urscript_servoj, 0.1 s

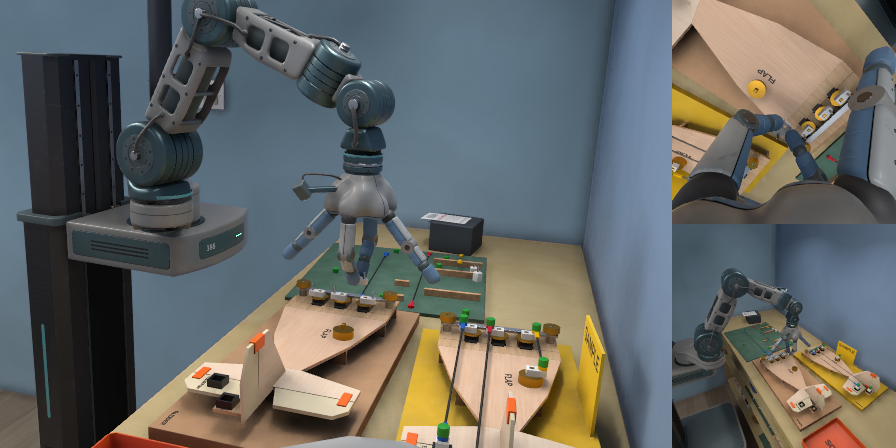R joints 58 -52 22 100 0 58 -93, 538 -179 935, -1 0 -100, 5 100 0, 11, tips 0 -15 158, 120 0 141, 0 15 158, -121 0 141. Torso joints 576. Base. Camera 848 -1126 1254, -34 91 -24, 93 35 4
servoj([1.0068, -0.9037, 0.3797, 1.7525, -0.0063, 1.0146, -1.6190])
rq_move(238)
set_thumb([0.000, -0.015, 0.158])
set_index([0.120, 0.000, 0.141])
set_middle([0.000, 0.015, 0.158])
set_ring([-0.121, 0.000, 0.141])
set_torso([0.576])
set_base([0.000, 0.000, 0.0000])

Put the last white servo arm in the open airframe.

servoj([1.0418, -0.8463, 0.4405, 1.6885, 0.0047, 1.0139, -1.8118])
rq_move(255)
set_thumb([0.000, -0.013, 0.157])
set_middle([0.000, 0.012, 0.156])
set_base([0.000, 0.000, 0.0005])
